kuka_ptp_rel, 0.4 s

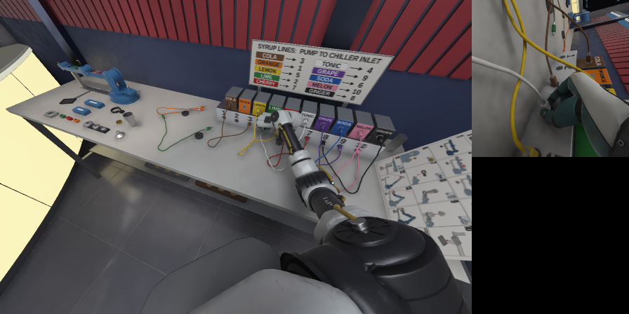R joints 33 32 70 51 -54 -76, 635 -468 43, 51 -35 -79, 66 75 9, 2, tips 19 34 125, 16 57 126, 7 46 63, -11 43 56, -22 42 51. Torso joints 353. Base. Head -25 48. Camera 75 -35 600, 58 -28 -76, -42 -91 1

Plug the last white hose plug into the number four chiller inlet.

PTP_REL {A1 2.62, A2 0.93, A3 -4.47, A4 5.43, A5 -1.67, A6 -7.59}
GRIP(0.5)
